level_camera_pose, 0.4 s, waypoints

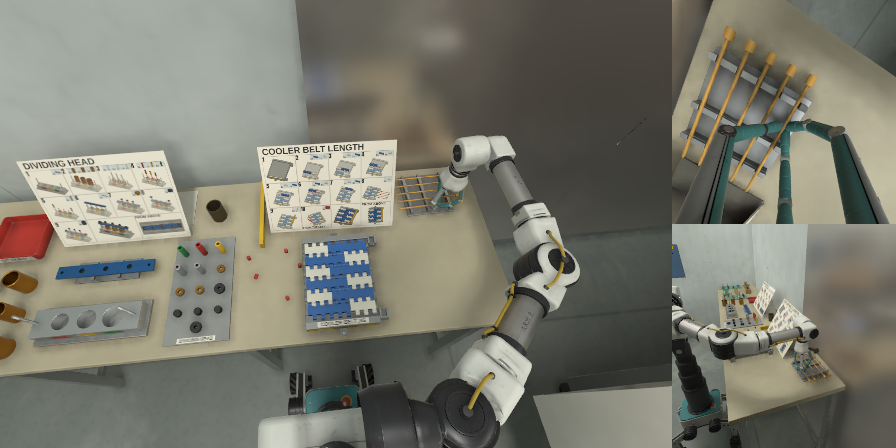R 357 965 626, -1 100 6, 12 6 -99, 3, tips 0 -9 199, 7 5 199, -4 5 199. Base. Head -6 60. Camera 993, 0 87 49, 100 1 0
R589741407499600506512506401003t500500500i500500500m500500500 B500500500 E500500

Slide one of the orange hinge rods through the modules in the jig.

R590736395499600505512505401000t500507498i497496499m504494498
